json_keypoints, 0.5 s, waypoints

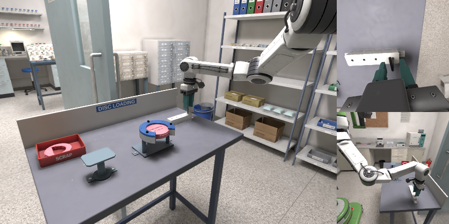R 889 -168 83, 0 1 -100, 13 -99 -1, 32. Base. Camera 179 586 441, 71 -61 -36, -65 -76 2
{"arm": {"points": [889.5, -169.2, 203.4, 885.7, -142.2, 83.6, 892.4, -194.3, 83.2]}, "base": [0.0, 0.0, 0.000]}

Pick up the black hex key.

{"arm": {"points": [889.6, -169.0, 204.2, 888.0, -157.9, 84.2, 890.6, -178.2, 84.1]}, "base": [0.1, 0.1, 0.000]}
